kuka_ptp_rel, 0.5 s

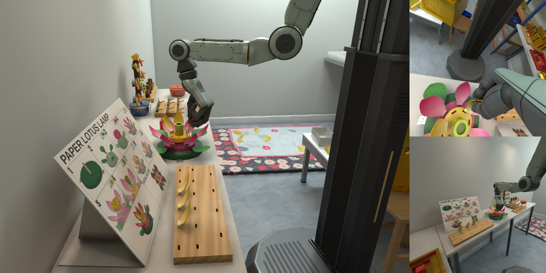R joints 24 13 78 3 -107 -168, 472 -187 132, 30 -20 -93, -76 54 -36, 0, tips 19 48 148, 31 62 150, 7 64 149, -14 51 67. Torso joints 834. Base. Camera 638 878 517, -18 -91 -38, -98 19 0

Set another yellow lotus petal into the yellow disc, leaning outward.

PTP_REL {A1 1.47, A2 1.78, A3 -3.46, A4 2.57, A5 0.14, A6 2.51}
